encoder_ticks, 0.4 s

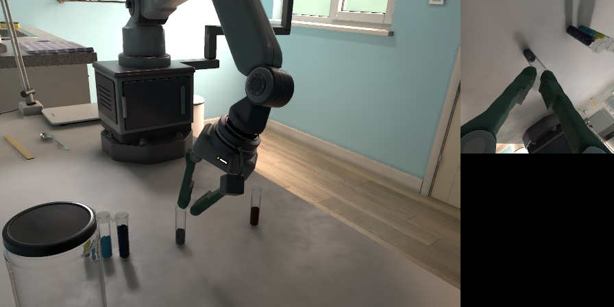R joints 7 70 66 -20 68 49, 434 -122 82, -40 -27 -87, -59 -65 48, 5. Camera 868 -379 371, -74 55 -38, 58 81 4
2125,2846,2799,1818,2823,2605,5

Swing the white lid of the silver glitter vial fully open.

2102,2903,2714,1779,2914,2636,5
